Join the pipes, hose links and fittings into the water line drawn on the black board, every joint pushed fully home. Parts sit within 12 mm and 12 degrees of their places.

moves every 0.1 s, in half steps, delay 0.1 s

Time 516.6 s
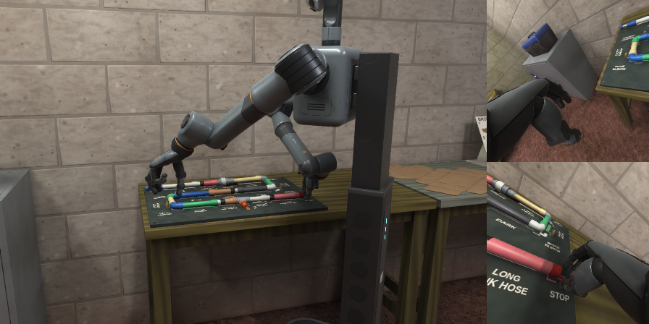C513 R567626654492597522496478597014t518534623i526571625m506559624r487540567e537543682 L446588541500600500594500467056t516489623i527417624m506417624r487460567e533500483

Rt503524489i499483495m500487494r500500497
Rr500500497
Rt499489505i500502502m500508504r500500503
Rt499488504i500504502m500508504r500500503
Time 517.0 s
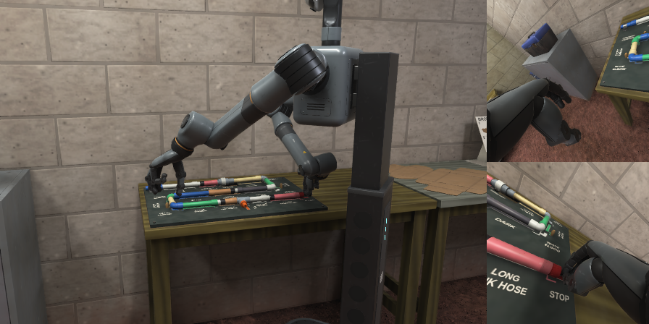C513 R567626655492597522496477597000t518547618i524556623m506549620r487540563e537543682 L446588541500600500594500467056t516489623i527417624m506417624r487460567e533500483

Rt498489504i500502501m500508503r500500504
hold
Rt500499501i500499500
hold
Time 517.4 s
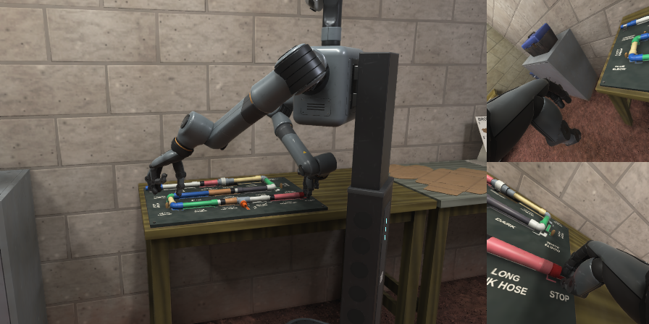C513 R567626655492597522496477597006t517536623i525559624m506558624r487540567e537543682 L446588541500600500594500467056t516489623i527417624m506417624r487460567e533500483

hold
R494500498
R489502496t500499500
R488502498
R487500500
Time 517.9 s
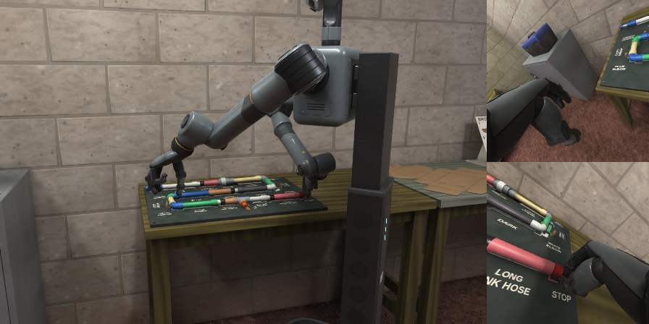C513 R565626654493597522496477597005t517537623i524558624m506558624r487540567e537542682 L446588541500600500594500467056t516489623i527417624m506417624r487460567e533500483

Rt500498501
hold
hold
hold
R499502502
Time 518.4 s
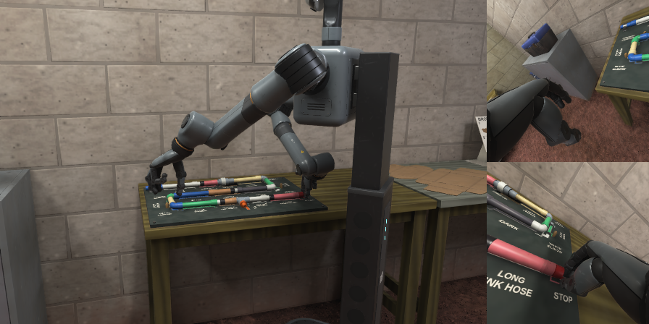C513 R565626654493597522496478597005t517536624i524558624m506558624r487540567e536542682 L446588541500600500594500467056t516489623i527417624m506417624r487460567e533500483

R503502503
R505502504
R507502505t499498500
Rt498498500
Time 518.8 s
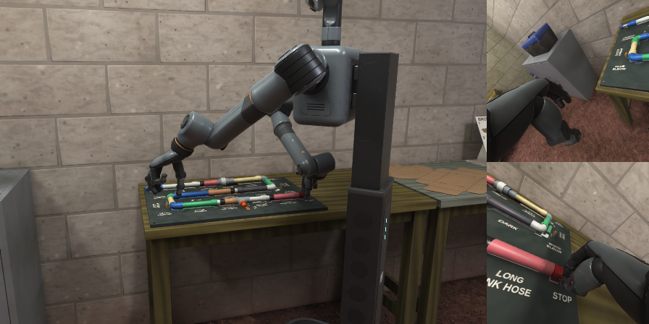C513 R565626654492597522496478597006t518536624i524558624m506558624r487540567e537542682 L446588541500600500594500467056t516489623i527417624m506417624r487460567e533500483

hold
hold
R506486502t498491500i501506500m500506500 L500500500
R509472503t498484500i501512500m500512500
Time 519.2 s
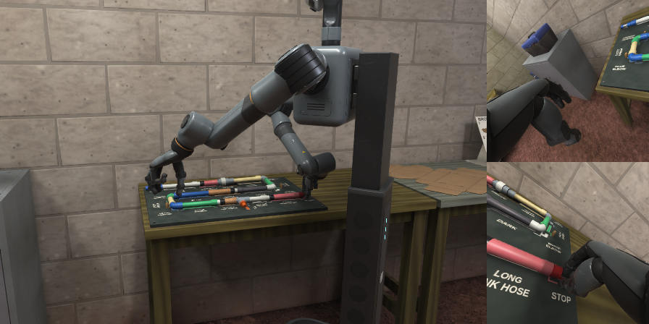C513 R566626655492597522496478597007t517535623i524558624m506558624r487540567e537542682 L446588541500600500594500467056t516489623i527417624m506417624r487460567e533500483

R509466503t500483500i502516500m500516500
R509466503t501484500i502517500m500517500
R508470503t501487500i501516500m500516500
R506476502
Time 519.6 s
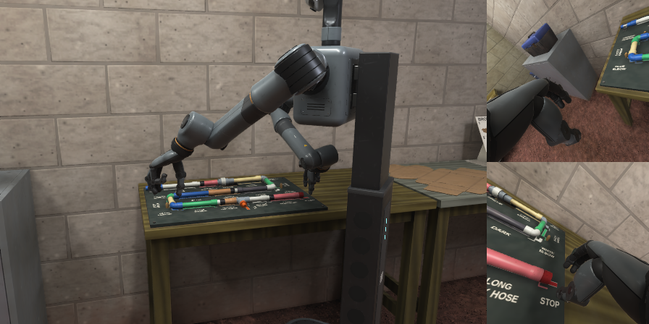C513 R568618655492597522496478597046t516515624i526577625m506578624r487540567e536540684 L446588541500600500594500467056t516489623i527417624m506417624r487460567e533500483

R504484501
R504490501
hold
hold
